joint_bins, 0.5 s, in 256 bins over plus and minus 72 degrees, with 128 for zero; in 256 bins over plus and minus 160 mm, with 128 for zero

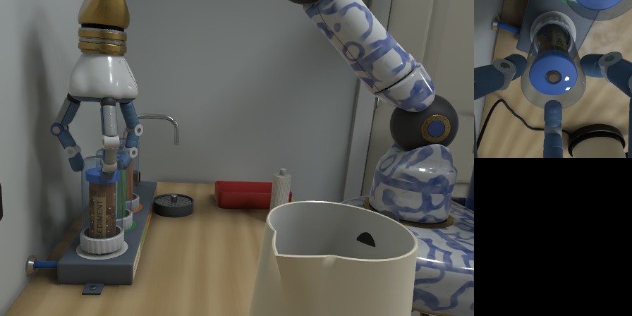R joints 11 41 36 71 -24 75 -144, 603 92 163, 0 0 -100, -98 20 0, 50, tips 0 -33 146, 29 17 146, -27 16 146. Torso joints 454. Camera 514 642 307, -17 -96 -22, -98 16 8

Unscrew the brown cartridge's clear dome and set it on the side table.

128 128 127 127 129 129 130 94 128 116 132 142 138 134 113 134 134 128
